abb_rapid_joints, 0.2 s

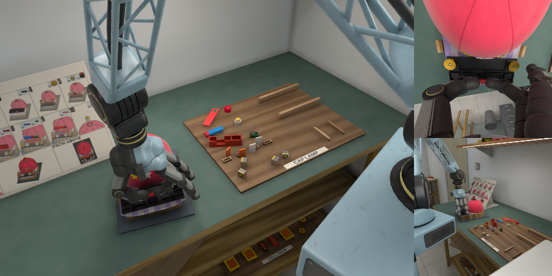R joints -57 39 -35 121 37 34 115, 542 243 74, -2 -4 -100, -50 -87 5, 10, tips 0 -18 158, 30 100 175, 0 15 161, -30 95 176. Torso joints 553. Camera 77 481 656, 56 -52 -64, -71 -70 -6
MoveAbsJ [-56.7,38.9,-35.4,120.7,37.0,34.1,114.6], vmax, fine, tool0;
g_MoveTo 9.9;
Set_thumb [0.0,-18.4,158.3];
Set_index [30.3,99.7,174.6];
Set_middle [0.0,14.8,160.7];
Set_ring [-30.3,95.4,176.0];
Set_torso [552.7];

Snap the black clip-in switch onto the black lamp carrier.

MoveAbsJ [-55.9,39.8,-34.6,120.6,37.7,33.4,114.0], vmax, fine, tool0;
g_MoveTo 0.0;
Set_thumb [0.0,-0.4,146.3];
Set_index [30.3,98.7,174.6];
Set_middle [0.0,-12.1,142.6];
Set_ring [-30.3,96.4,175.0];
